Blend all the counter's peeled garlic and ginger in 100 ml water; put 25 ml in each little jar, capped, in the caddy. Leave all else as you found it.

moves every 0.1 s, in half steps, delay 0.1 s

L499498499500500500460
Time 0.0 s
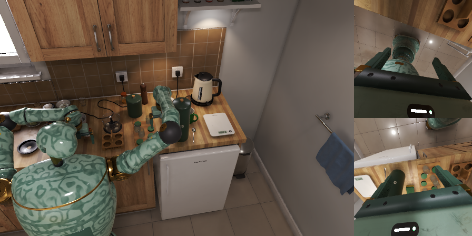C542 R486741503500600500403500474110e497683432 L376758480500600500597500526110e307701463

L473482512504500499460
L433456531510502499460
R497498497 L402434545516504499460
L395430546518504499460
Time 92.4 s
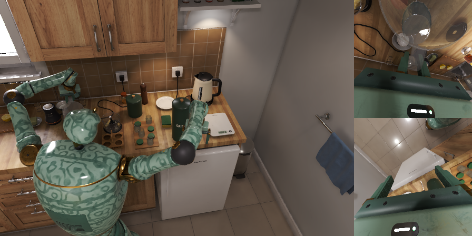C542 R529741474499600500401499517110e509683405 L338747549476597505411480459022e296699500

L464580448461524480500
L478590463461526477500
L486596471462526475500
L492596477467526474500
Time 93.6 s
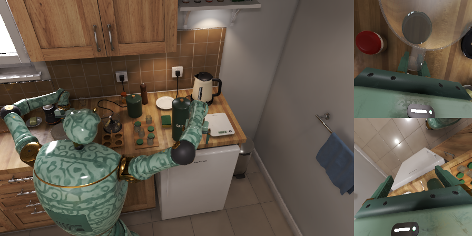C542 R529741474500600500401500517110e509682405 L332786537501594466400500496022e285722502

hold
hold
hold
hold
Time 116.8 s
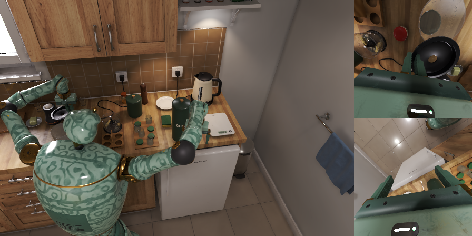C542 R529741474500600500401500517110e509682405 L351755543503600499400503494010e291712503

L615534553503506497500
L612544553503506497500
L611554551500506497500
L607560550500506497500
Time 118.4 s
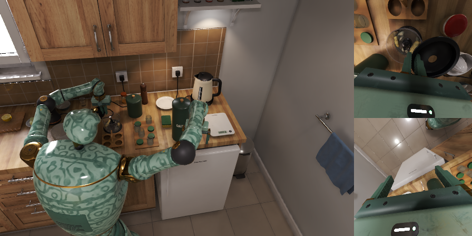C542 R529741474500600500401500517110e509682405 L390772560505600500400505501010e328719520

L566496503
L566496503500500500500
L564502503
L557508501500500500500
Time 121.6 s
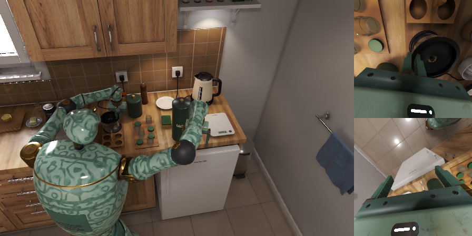C542 R529741474500600500401500517110e509682405 L408784561494600499400494502010e353725520

hold
hold
hold
hold
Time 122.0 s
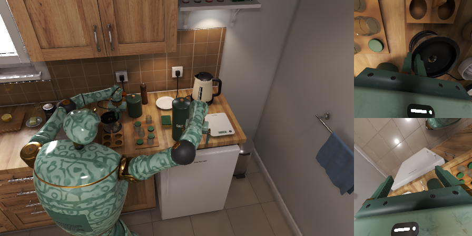C542 R529741474500600500401500517110e509682405 L408784561494600499400494502010e353725520

hold
hold
hold
hold
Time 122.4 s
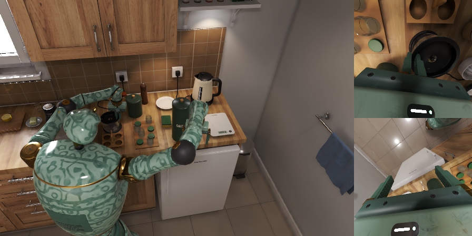C542 R529741474500600500401500517110e509682405 L408784561494600499400494502010e353725520

hold
hold
hold
hold
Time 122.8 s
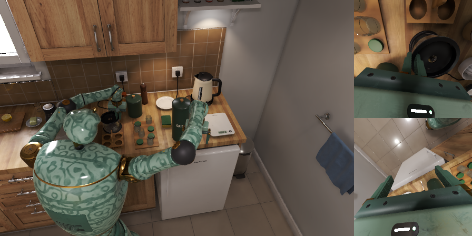C542 R529741474500600500401500517110e509682405 L408784561494600499400494502010e353725520

hold
L499498499500500500518
hold
hold
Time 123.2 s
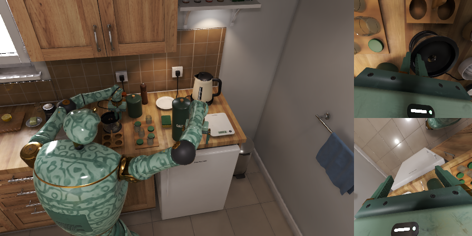C542 R529741474500600500401500517110e509682405 L408784561494600499400494502028e353725520

hold
hold
hold
L496482499500504500500
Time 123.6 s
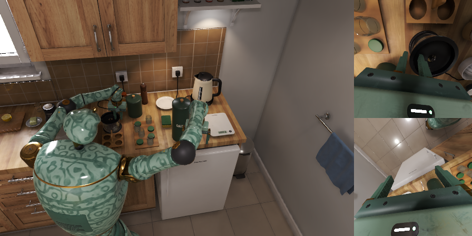C542 R529741474500600500401500517110e509682405 L408784561494600499400494502028e353725520

L486440500500512500500
L460410502499524499500
L422420506499540499500
L392448509499552499500
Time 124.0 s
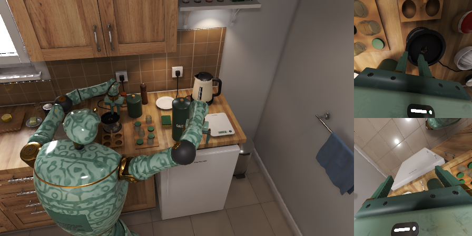C542 R529741474499600500401499517110e509682405 L400770562495600500402495519028e345716519

L377460513499556499500
L375464512497556500500
L377472511497556500500
L374478511497558500500
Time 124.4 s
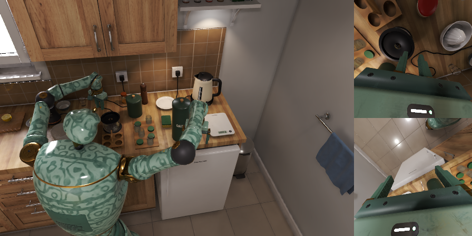C542 R529741474499600500401499517110e509682405 L375762564496600500417497556028e323710517

L371486513497558500500
L371490513499556499500
L372496512499556499500
L372498512500558500500
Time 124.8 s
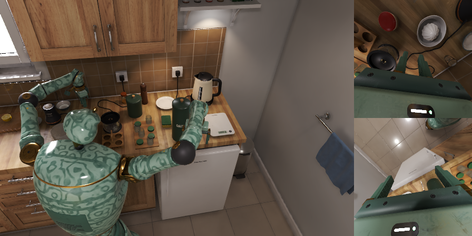C542 R529741474499600500401499517110e509683405 L349760567498600500446499584028e305709510

L372498512499558501500
L372498512499558501500
L372498512500556500500
L372498512500556500500
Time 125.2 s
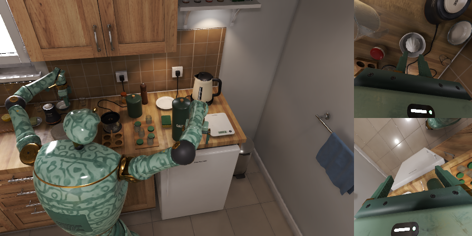C542 R529741474499600500401499517110e509683405 L322760569499600500484500599028e293709504

L371498513500558500500
L377504513500556500500
L385518511501552501500
L411524508501542501500
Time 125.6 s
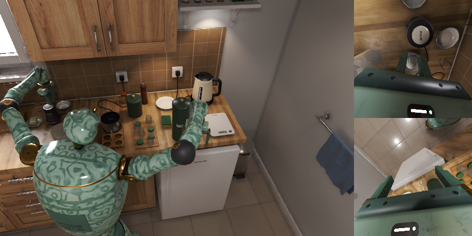C542 R529741474500600500401500517110e509682405 L297762571500600500523500597028e288712500

L450516503
hold
hold
L503498500
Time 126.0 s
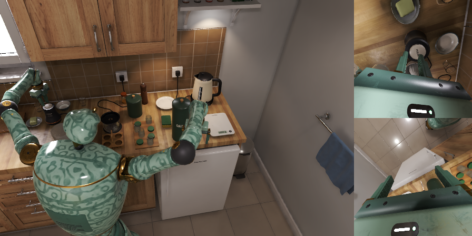C542 R529741474500600500401500517110e509682405 L290764572500600500533500595028e287713500

hold
L500500500500502500500
hold
L500498500500500500500
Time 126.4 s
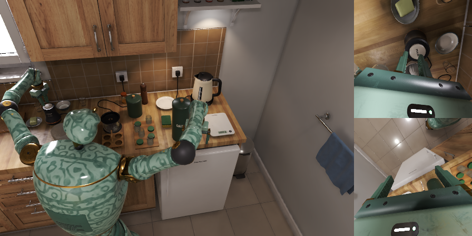C542 R529741474500600500401500517110e509682405 L290764572500600500533500594028e287713500

hold
hold
L500500497500500500540
L500500497500500500540
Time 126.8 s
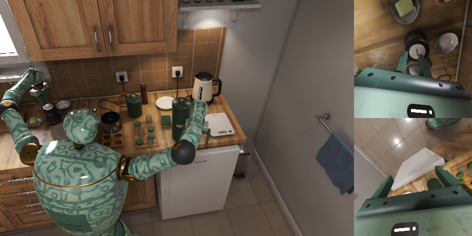C542 R529741474500600500401500517110e509682405 L290764572500600500533500594048e287713500

L500498500500500500540
L500498500500500500540
L500500500500500500532
hold
